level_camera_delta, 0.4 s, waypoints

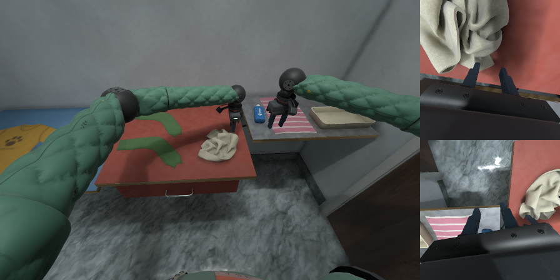R 298 478 564, 0 100 0, -97 0 -23, 44. L 126 609 698, 0 100 0, -3 0 100, 44. Base. Head -3 45. Camera 805, 0 72 70, 100 0 0

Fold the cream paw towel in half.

R500500500 L500538499500500500500 B500500500
